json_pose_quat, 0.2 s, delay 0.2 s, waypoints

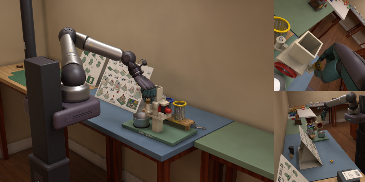R 420 -128 1092, 0 0 -100, 15 -99 0, 8, tips 12 31 123, 15 64 125, 7 45 63, -10 43 56, -22 42 51. Base. Camera -870 -1382 1759, 66 68 -32, 72 -69 0
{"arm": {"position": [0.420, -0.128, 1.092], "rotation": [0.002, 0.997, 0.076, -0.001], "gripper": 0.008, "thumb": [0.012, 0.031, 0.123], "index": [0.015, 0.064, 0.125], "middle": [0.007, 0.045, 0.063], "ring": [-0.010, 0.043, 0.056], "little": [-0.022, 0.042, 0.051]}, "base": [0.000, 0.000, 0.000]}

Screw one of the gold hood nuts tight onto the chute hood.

{"arm": {"position": [0.420, -0.129, 1.091], "rotation": [0.002, 0.999, 0.045, -0.002], "gripper": 0.000, "thumb": [0.021, 0.066, 0.107], "index": [0.023, 0.027, 0.106], "middle": [0.007, 0.044, 0.063], "little": [-0.021, 0.041, 0.051]}}
